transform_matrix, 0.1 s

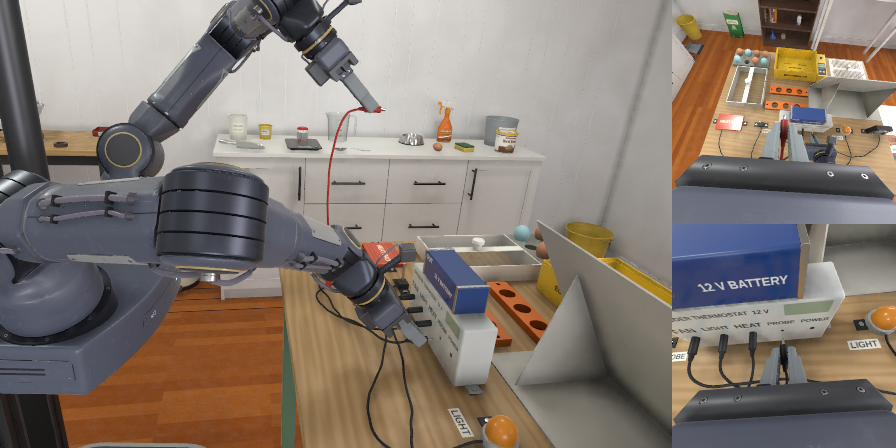R 617 -84 54, 69 10 -72, 14 -99 0, 10. L 518 58 422, 69 10 -72, 14 -99 0, 11. Base. Camera 429 -759 524, 5 93 -37, 100 -3 6
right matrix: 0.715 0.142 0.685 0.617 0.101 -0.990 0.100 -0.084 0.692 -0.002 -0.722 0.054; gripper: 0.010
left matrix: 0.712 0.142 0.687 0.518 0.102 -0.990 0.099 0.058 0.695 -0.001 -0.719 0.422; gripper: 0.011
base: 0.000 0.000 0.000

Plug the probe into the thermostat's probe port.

right matrix: 0.714 0.133 0.687 0.621 0.096 -0.991 0.093 -0.083 0.693 -0.001 -0.721 0.054; gripper: 0.000
left gripper: 0.000
